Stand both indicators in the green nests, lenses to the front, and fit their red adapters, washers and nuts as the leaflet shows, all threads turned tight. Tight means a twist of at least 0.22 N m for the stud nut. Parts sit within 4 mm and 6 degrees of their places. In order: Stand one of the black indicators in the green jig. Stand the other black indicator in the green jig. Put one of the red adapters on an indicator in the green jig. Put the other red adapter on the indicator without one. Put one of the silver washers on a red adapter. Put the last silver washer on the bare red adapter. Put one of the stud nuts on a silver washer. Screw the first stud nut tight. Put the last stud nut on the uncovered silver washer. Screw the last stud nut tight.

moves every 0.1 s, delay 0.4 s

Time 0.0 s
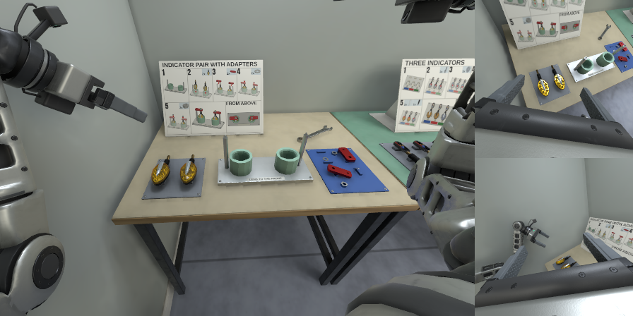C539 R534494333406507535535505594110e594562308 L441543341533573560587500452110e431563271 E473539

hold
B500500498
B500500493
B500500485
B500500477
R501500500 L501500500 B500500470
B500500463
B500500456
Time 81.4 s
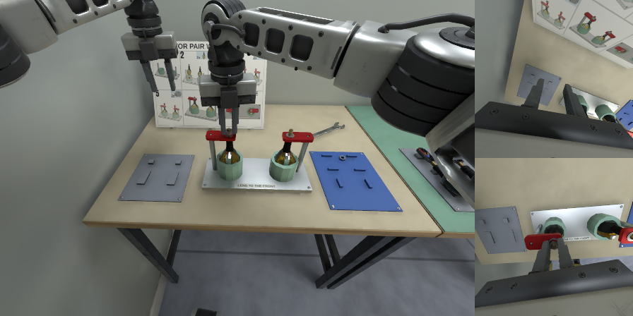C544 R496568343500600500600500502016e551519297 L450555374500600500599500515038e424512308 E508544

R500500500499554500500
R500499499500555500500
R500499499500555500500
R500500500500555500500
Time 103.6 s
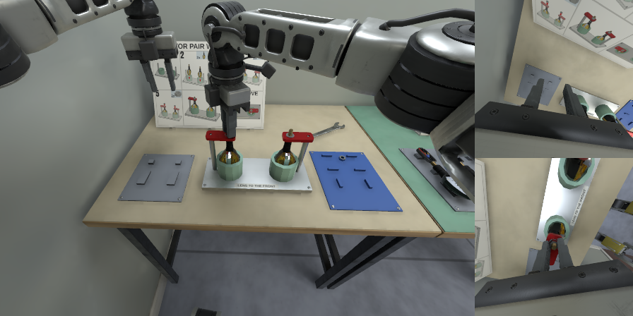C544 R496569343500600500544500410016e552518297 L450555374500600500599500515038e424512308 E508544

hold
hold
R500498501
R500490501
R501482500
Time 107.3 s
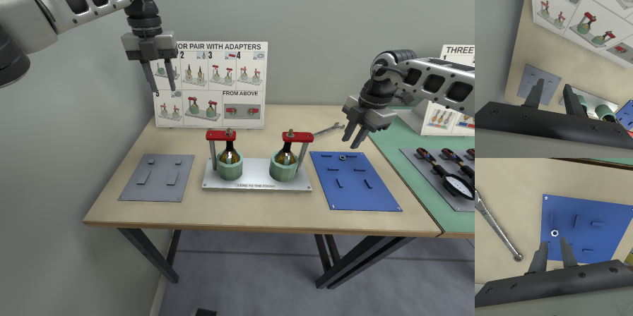C544 R585590357500600500531500405025e598531286 L450555374500600500599500515038e424512308 E508544

R500507500
R500502500
hold
R500500500500500500475
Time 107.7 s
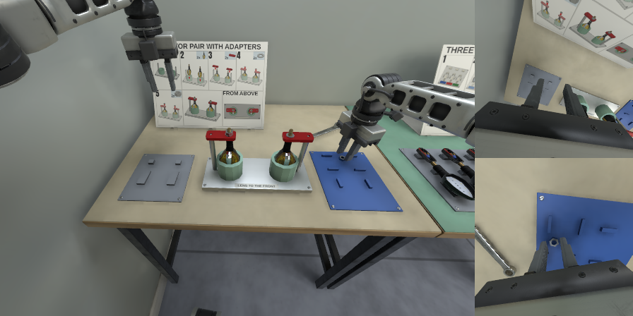C544 R585602356500600499530499405025e597536286 L450555374500600500599500515038e424512308 E508544

hold
hold
hold
hold
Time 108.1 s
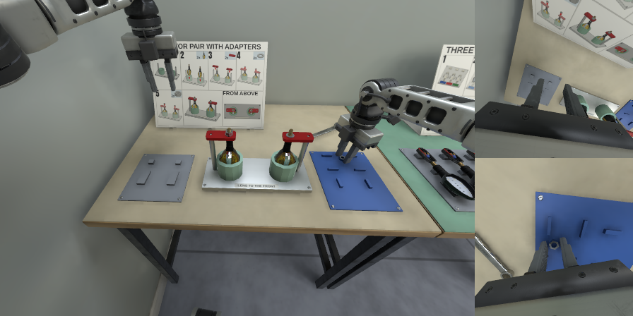C544 R585604356500600500530500405025e597537286 L450555374500600500599500515038e424512308 E508544

hold
R500488500500499500500
R499476500500495500500
R494470502501480500500
R489471503500464500500
R487472504500455500500
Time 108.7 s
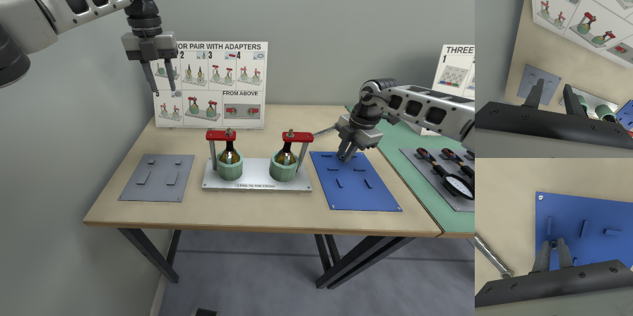C544 R585604356500600500530500405016e597537286 L450555374500600500599500515038e424512308 E508544

R486474504500451500500
R486475503500450500500
R486475503500451500500
R486475504500451500500
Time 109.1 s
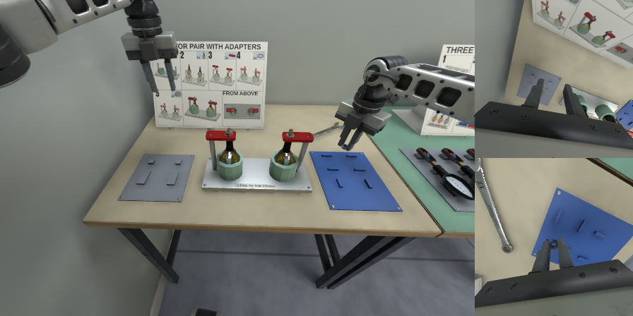C544 R582590357500600500564500423016e597532286 L450555374500600500599500515038e424512308 E508544

R486475504500450500500
R485475504500450500500
R486475504500451500500
R486476503500451500500
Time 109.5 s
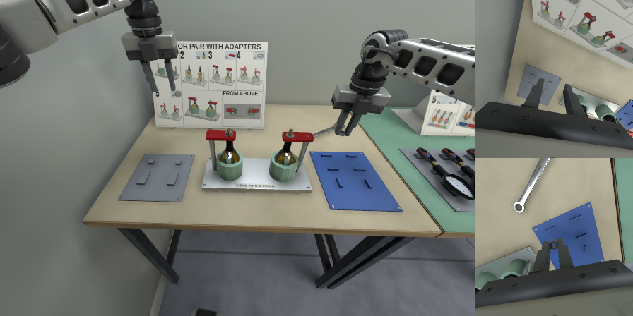C544 R576579359500600500599500488016e594527288 L450555374500600500599500515038e424512308 E508544

R485477502500450500500
R485478502500450500500
R484479501500450499500
R483480499500450499500
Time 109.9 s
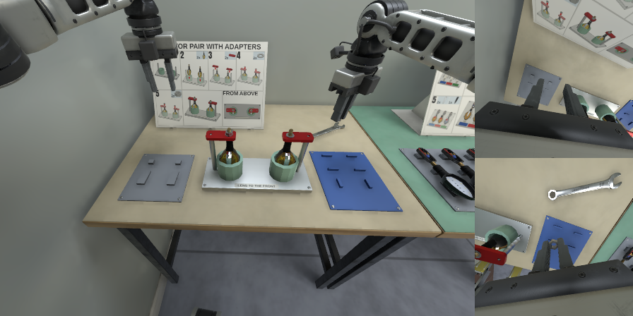C544 R569568360500600500581500559016e588522291 L450555374500600500599500515038e424512308 E508544

R483482498500450500500
R482485496500451500500
R480487495500451500500
R479490492499450500500
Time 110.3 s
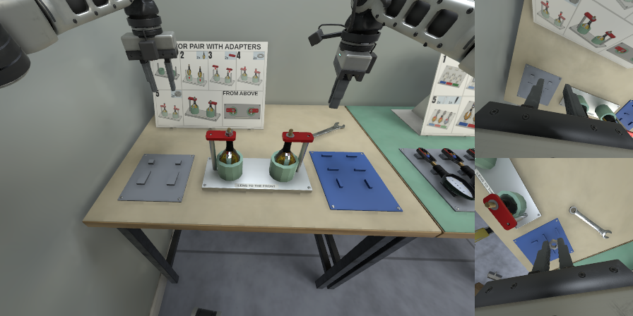C544 R562558361500600500517500599016e582517292 L450555374500600500599500515038e424512308 E508544

R477494489499450500500
R474500484500450500500
R472506480500451501500
R471510477499452501500
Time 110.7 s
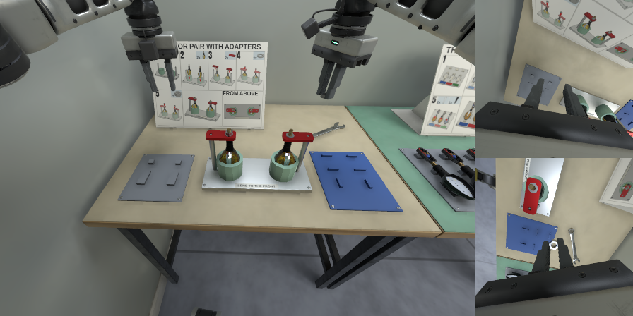C544 R554552359500600500445500583016e578514293 L450555374500600500599500515038e424512308 E508544

R471511476500454500500e506503499
R477510480500464500500
R484507486499475500500
R492504494499487501500
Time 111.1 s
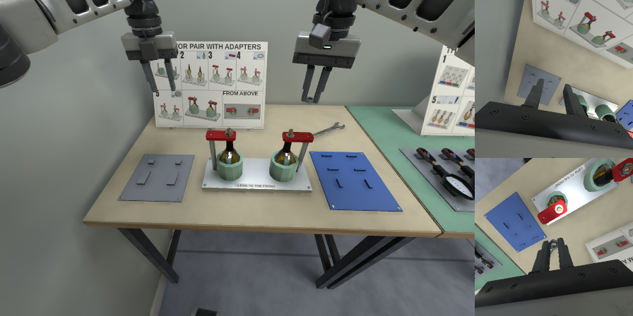C544 R542552351500600500403500522016e580514293 L450555374500600500599500515038e424512308 E508544

hold
R500500500500500500500
hold
hold
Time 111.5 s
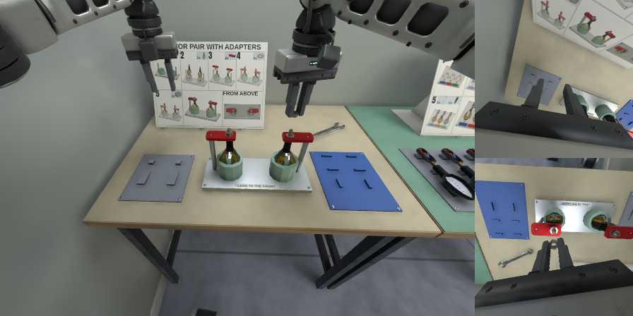C544 R533556344500600500404500473016e582516292 L450555374500600500599500515038e424512308 E508544

hold
hold
hold
hold
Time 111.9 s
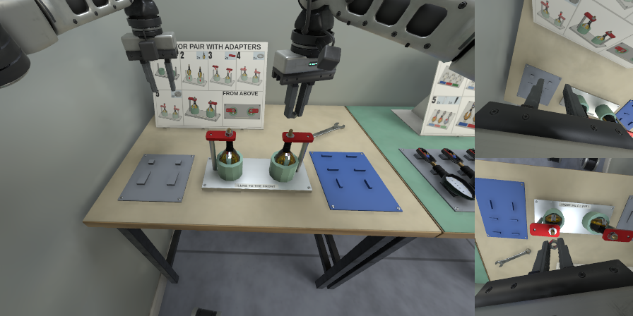C544 R533557344500600500404500472016e582516292 L450555374500600500599500515038e424512308 E508544

R502510497
R503520494
R502521495
R500516498
R499514500
R500512500
R500508500
